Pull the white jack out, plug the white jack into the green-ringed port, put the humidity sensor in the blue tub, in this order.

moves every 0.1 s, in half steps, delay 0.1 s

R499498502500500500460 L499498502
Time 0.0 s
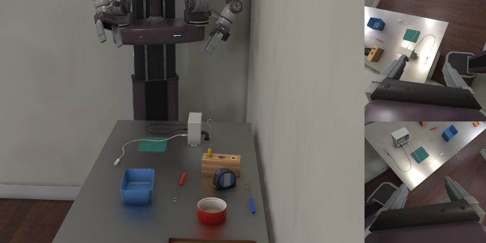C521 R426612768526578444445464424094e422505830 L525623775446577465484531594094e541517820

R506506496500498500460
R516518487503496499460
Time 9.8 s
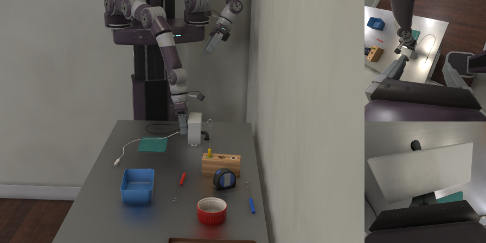C521 R502696722512596475493476403006e471586772 L525624775446577465483531594094e541517821

hold
hold
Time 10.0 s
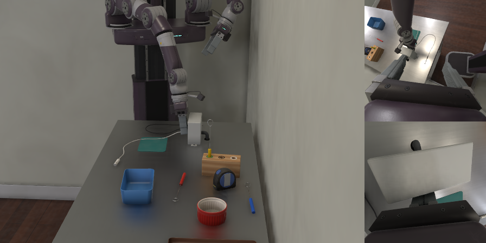C521 R502696722512596475493476403006e471585772 L526624775446577465483531594094e541517821

hold
hold
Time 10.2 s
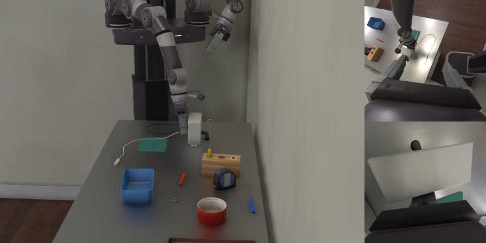C521 R502696722512596475493475403006e471585772 L525624775446577465483531594094e541517821

R497498503
hold
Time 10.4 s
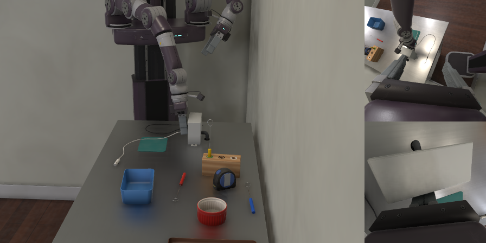C521 R502696722512596475493476403006e471585772 L525624775446577465483531594094e541517821

hold
hold
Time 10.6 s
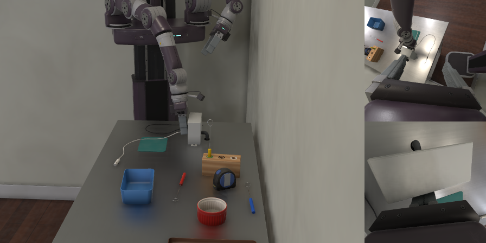C521 R502696722512596475493475403006e471586772 L525624776446577465484531594094e541517821

R497498501
hold
hold
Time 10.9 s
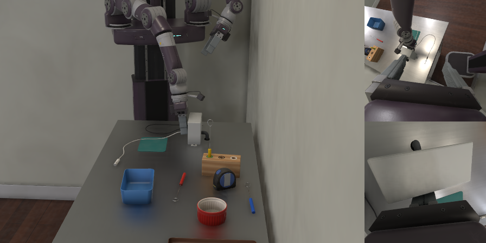C521 R502696722512596475493476403006e471586772 L525624775446577465484531594094e541517821

hold
R497498501500500500512
hold
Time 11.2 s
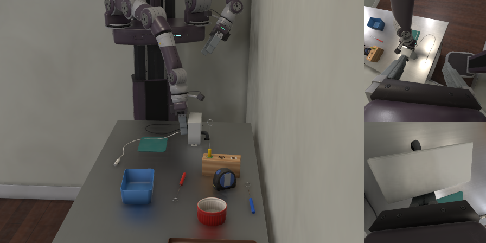C521 R502696722512596475493476403006e471586772 L525624776446577465484531594094e541517821

hold
hold
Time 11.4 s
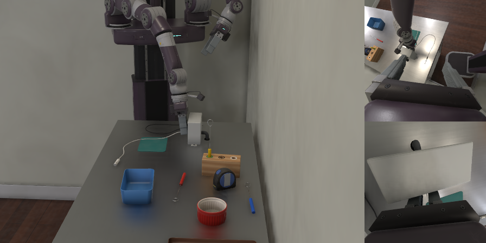C521 R502696722512596475493476403018e471586772 L525624775446577465484531594094e541517821

hold
R496486505
R491468507
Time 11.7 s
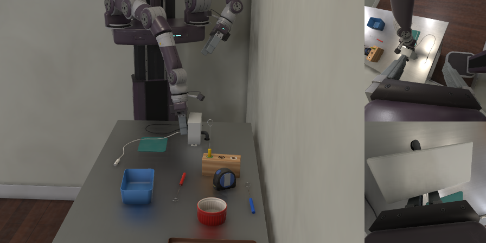C521 R502696722512596475493476403018e471586772 L525624775446577465484531594094e541517821

R487448510
R485436516
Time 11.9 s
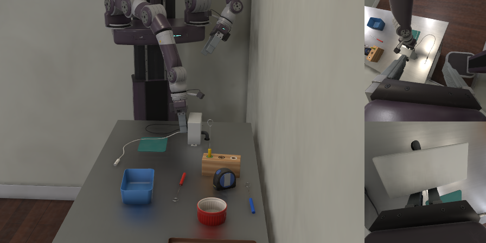C521 R502693722512596475493475403018e471582772 L525624775446577465484531594094e541517821

R473430524
R453430537
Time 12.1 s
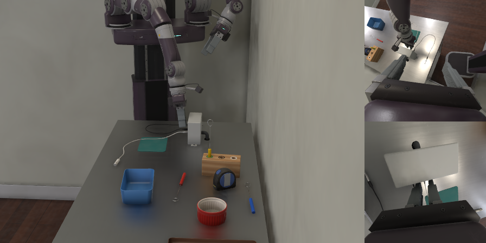C521 R501686723512596475493475403018e470574772 L525624775446577465484531594094e541517821

R436432547
R425434552
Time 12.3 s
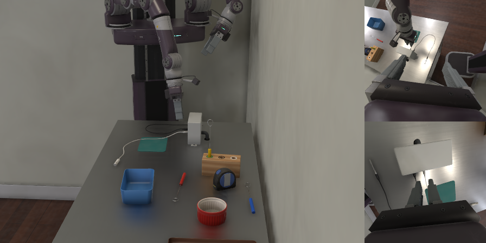C521 R496679727512596474493475403018e468564773 L525624775446577465484531594094e541517821

R422438555
R424442556
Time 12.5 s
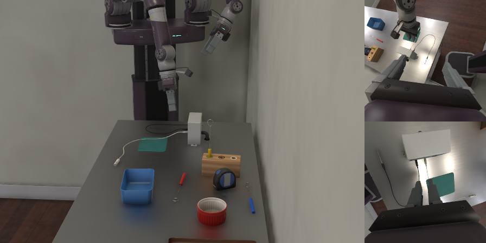C521 R487670733513596474493475403018e462550775 L525624775446577465484531594094e541517821

R435452549
R452466539
